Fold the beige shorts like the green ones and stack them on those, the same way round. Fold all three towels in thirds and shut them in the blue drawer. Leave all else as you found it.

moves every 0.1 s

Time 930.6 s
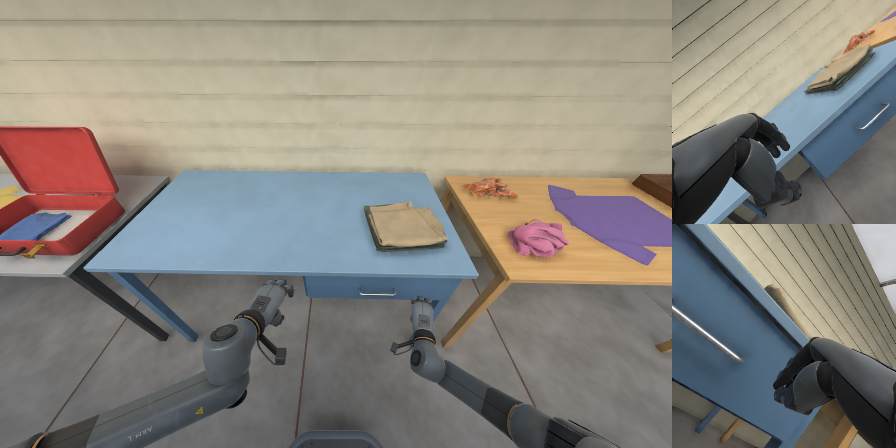C543 R571699356521569569510428569000t516540623i524551625m506550624r487551621e588620253 L461648327506594533483534407046t517485623i526422625m506422625r485421621e382597236 E500543

hold
R497489483496496503500t501502499m500501500r500501500 Lt500503500i500497500m500497500r500498500
R492477468493491504500t500492501i501508502m500508502r499510502 Lt500508500i501492500m500492500r499492500
R488468464493490504500t500474502i503528503m500527503r497530502 Lt500514500i501487500m500487500r499487500
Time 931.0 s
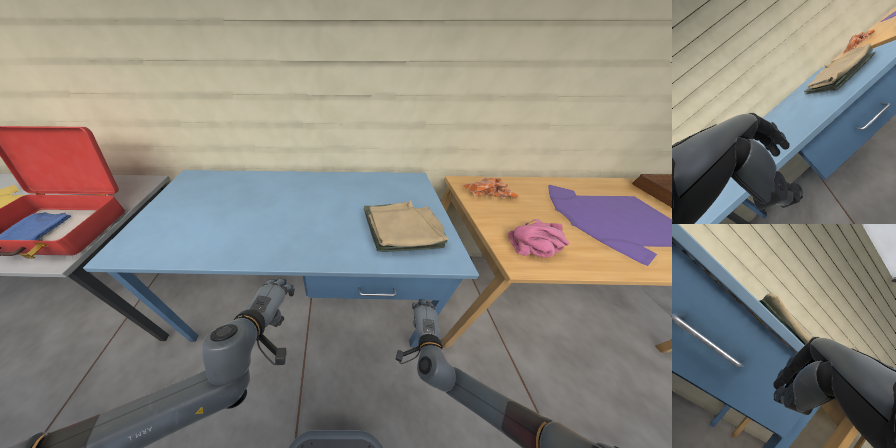C543 R569695349515573566508432573000t516540623i524553625m506552625r487554622e596616246 L461649327506594533483534407052t517487624i527419625m506419625r484419621e382597236 E500543

R485464468493490505500t500466502i504539501m500536501r496540500 Lt500514500i501486500m500486500r499486500
R482462475492491505500t500466499i503529499m500535498 Li501491500
R480461479492491503500i502518497
R478460482491492502500i501508498r499506498
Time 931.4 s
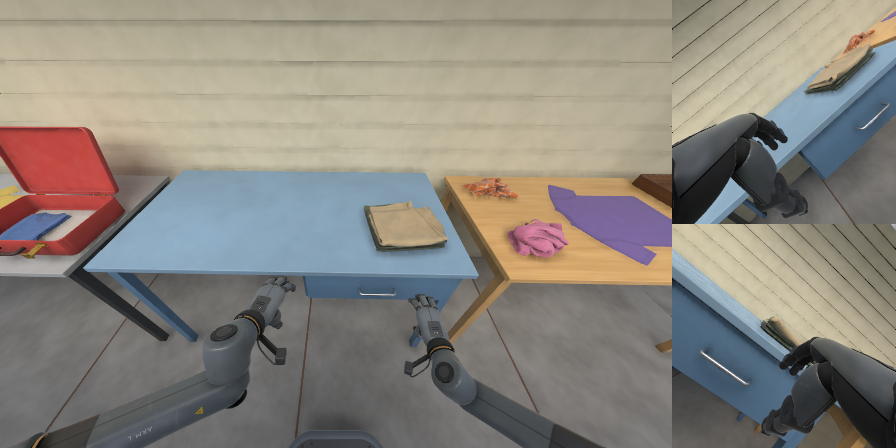C543 R560677336501582557500443582074t516501624i528591625m506593625r483593622e609605234 L461649327506594533483534407079t517501624i528406625m506405625r483405621e382597236 E500543

R476459484490493501500r500503499e518476490
R475459486491493500500m500501500e515478498
R473461489491493499500i500501500e513481504
R471461492491494499500e511484511
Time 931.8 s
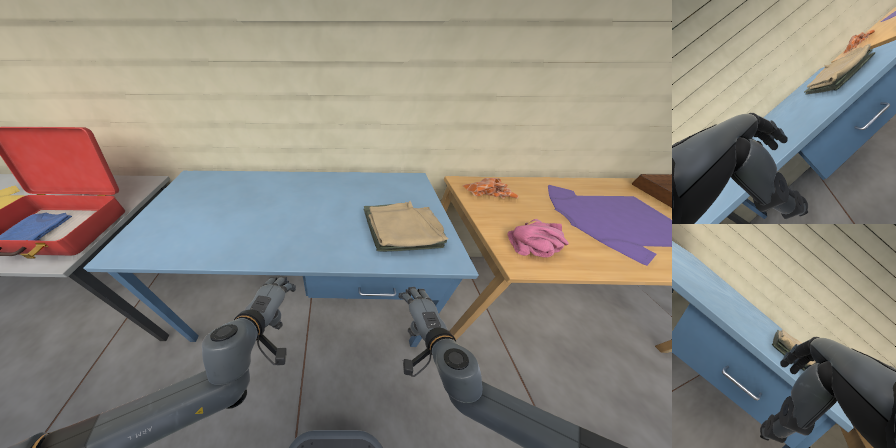C543 R549659330496590544491456589079t516499624i528594625m506595625r483595621e616595233 L461648327506594533483534408080t517501623i528406625m506405625r483405621e382597237 E500543

R472462495491494499500e509486517
R477469497492495499500e507489518
R483478498494497500500
R491489500
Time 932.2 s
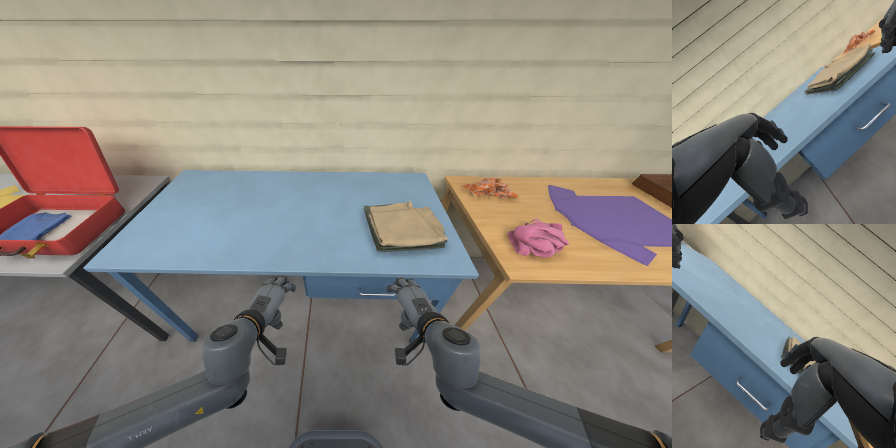C543 R540647328494594534485466593080t516499624i528595625m506595625r483595621e619591239 L461648327506594533483534407080t517501623i528406625m506405625r483405621e382597236 E500543

R497497500
hold
hold
hold
